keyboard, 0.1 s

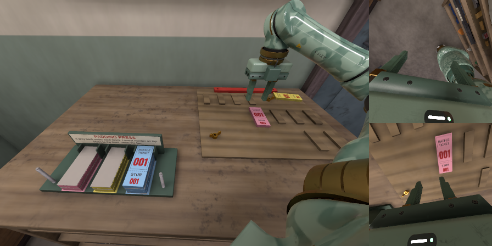R 251 254 425, 1 100 0, 100 -1 -4, 44. L -436 327 -175, 0 100 0, 80 0 60, 110. Base. Head -37 41. Camera 386, 0 66 75, 100 0 0

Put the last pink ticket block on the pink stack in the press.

R> d4 f4 w2
